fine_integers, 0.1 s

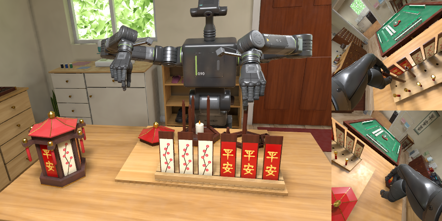R 510 -314 290, 6 0 -100, 100 1 6, 19, tips 15 23 124, 15 71 126, 7 43 74, -10 40 66, -22 39 60. L 647 149 264, 8 0 -100, -100 0 -8, 2, tips 15 -33 124, 16 -55 125, 7 -44 69, -10 -40 61, -21 -40 55. Base. Camera 1505 74 589, -91 -21 -37, -20 98 -6
50973,-31414,28985,21820,21952,657,1888,1485,2341,12420,1504,7120,12592,653,4337,7427,-971,4021,6574,-2156,3896,5957,64745,14902,26440,-21862,21770,-882,168,1472,-3279,12395,1617,-5530,12508,655,-4362,6943,-988,-3989,6135,-2078,-3954,5533,0,0,0

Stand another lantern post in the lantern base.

50964,-31402,28930,21817,21947,666,1856,1498,2336,12422,1441,7002,12555,648,4344,7444,-974,4036,6574,-2135,3896,5963,60151,12828,27611,-21879,21785,-842,0,1665,-4672,11996,1834,-4226,12024,655,-4362,6648,-995,-3994,5963,-2049,-3997,5397,-7,6,-1
